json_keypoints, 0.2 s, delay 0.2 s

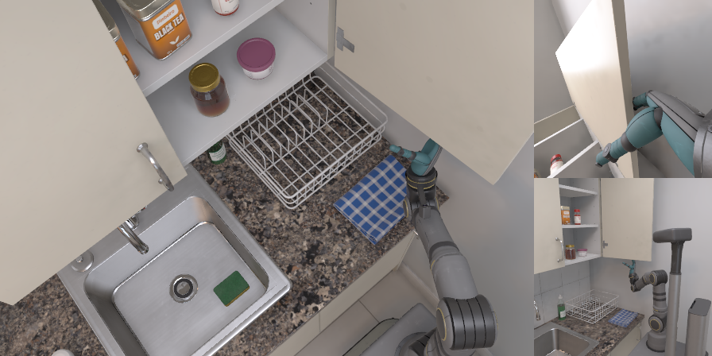R 398 -196 1424, 55 37 75, -5 -88 47, 81, tips 13 -8 104, 17 86 105, 4 86 106. Camera 125 277 2341, 38 -20 -91, -63 -77 -9
{"arm": {"points": [331.3, -240.2, 1334.5, 400.1, -151.5, 1400.3, 395.1, -240.0, 1447.9], "thumb": [12.9, -7.7, 104.1], "index": [17.4, 86.1, 105.2], "middle": [4.0, 86.4, 105.6]}}

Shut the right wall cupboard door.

{"arm": {"points": [333.4, -170.0, 1336.3, 401.0, -77.8, 1398.4, 399.4, -165.0, 1448.2], "thumb": [12.9, -7.5, 103.7], "index": [17.6, 86.1, 105.8], "middle": [4.0, 86.6, 105.6]}}
